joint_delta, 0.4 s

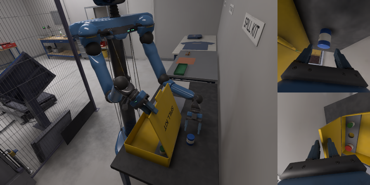R joints -6 29 109 26 -95 -113, 651 -63 1225, 56 49 -67, -51 -44 -74, 27. L joints 14 24 64 42 -70 -72, 667 215 946, 46 -54 -71, 76 65 -1, 73. Torso joints 801. Base. Camera 1133 -317 1702, -79 31 -54, 42 90 -10

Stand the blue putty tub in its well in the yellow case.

R500500500500500500499 L465550351524599450500 B500500500
